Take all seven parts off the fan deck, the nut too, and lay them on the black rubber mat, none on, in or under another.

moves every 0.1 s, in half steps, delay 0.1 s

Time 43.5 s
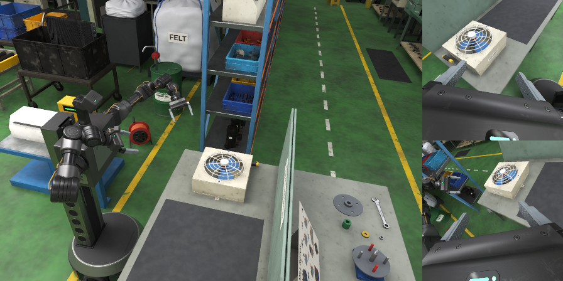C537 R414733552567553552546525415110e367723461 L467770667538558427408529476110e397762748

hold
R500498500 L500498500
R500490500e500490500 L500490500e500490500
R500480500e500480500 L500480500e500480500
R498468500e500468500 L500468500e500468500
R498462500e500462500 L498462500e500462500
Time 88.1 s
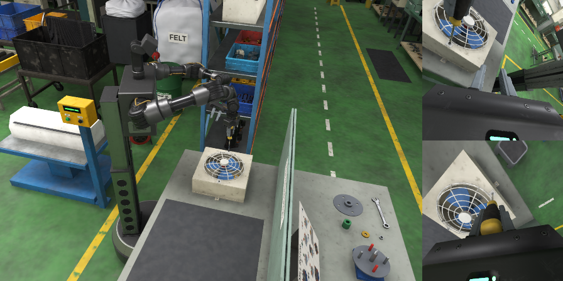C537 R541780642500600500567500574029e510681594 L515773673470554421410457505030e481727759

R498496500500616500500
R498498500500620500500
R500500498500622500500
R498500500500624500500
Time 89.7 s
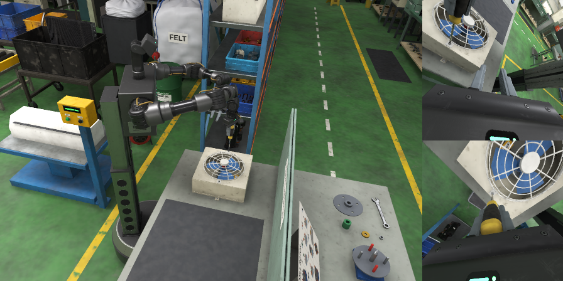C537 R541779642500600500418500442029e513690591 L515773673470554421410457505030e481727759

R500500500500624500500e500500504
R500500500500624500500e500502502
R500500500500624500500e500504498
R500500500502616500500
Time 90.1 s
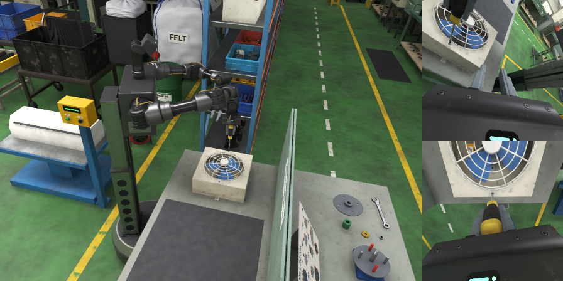C537 R541779642500600500403500524029e513690591 L515773673470554421410457505030e481727759

R500508500502576500500
R500514498500524500500
R498512498500458500500
R498508500500408500500
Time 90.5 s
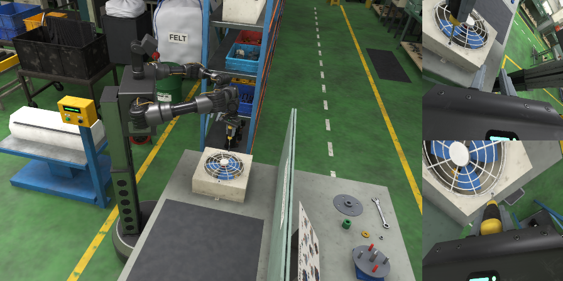C537 R541780642500600501420500560029e514693590 L515773673470554421410457505030e481727759

R498508500498380500500
R498508500498374500500
R500508500498376502500e492476515
R500508500500374502500e490472515
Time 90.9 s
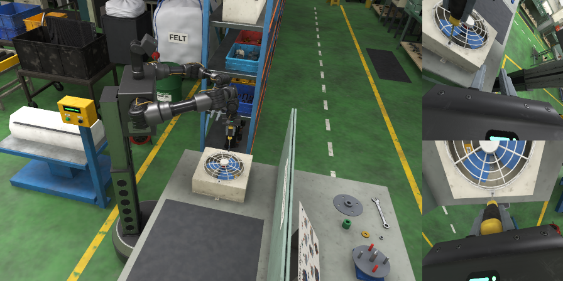C537 R541780642500600500403500475029e513688592 L515773673470554421410457505030e481727759

R498508500500374500500e490472515
R498508498500374498500e490472513
R498508498500374500500e495486509
R500508498498374500500e498496504
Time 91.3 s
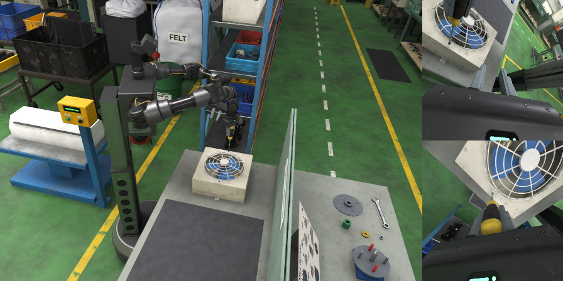C537 R541780642500600501446501416029e511682594 L515773673470554421410457505030e481727759

R500508498498374500500e500502504
R500508498500374500500e500500502
R500508498500374500500e500500502
R500508498500376500500e500500502
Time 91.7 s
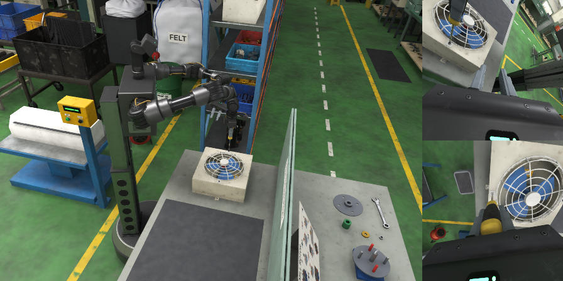C537 R541780642500600500528500404029e510681594 L515773673470554421410457505030e481727759

R502508498500374500500e502504500
R502508498500374502500e504512498
R502508500500374500500e502508500
R500508500500374500500e500502502
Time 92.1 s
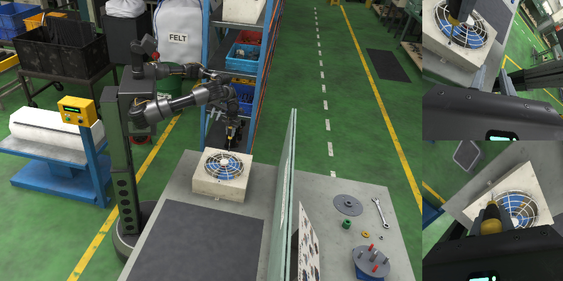C537 R541780642500600500591500458029e510682594 L515773673470554421410457505030e481727759

R500508500500372500500e502506502
R500508500500374500500e502504502
R502508500500374502500e502506500
R502508500500382502500e500502504
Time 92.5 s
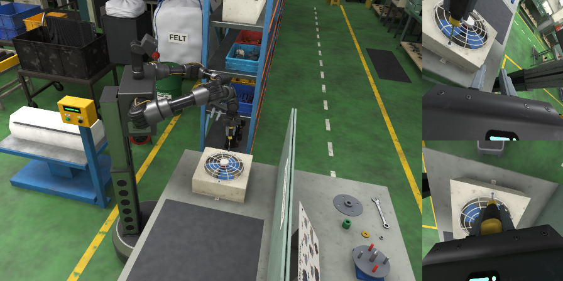C537 R541780642501600500591499541029e510681595 L515773673470554421410457505030e481727759

R500508500500422502500e498498504
R498508500500466500500
hold
hold
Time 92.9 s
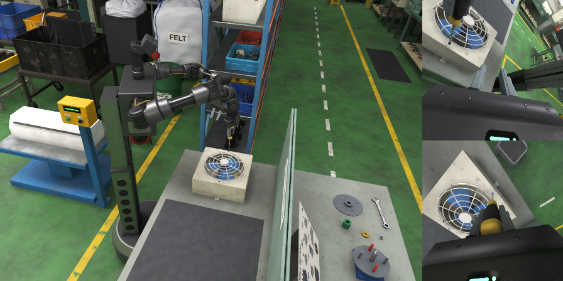C537 R541780642501600500564500577029e510680595 L515773673470554421410457505030e481727759

hold
R500500498
R500492498500506502500
R500490498500546502500
R498490500500590500500
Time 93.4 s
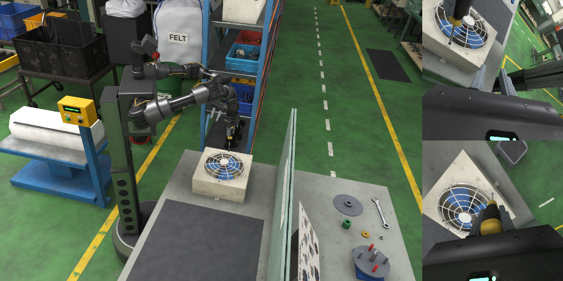C537 R541780642500600500567500574029e510680595 L515773673470554421410457505030e481727759

R498496500500618500500
R498498500500624500500
R498502500500624500500
R500502500500622498500
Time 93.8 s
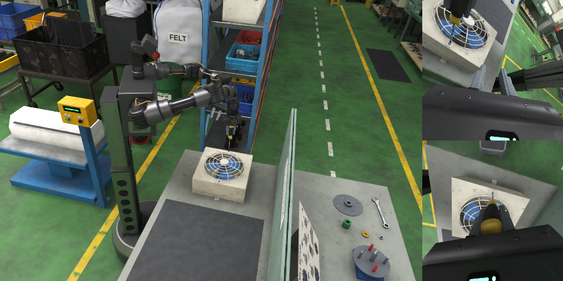C537 R541779642500600500600500504029e512686592 L515773673470554421410457505030e481727759

R498500500500622500500
R498498500500622500500e505516495
R498500500500622500500e502508500
R498500500500624500500e500498502
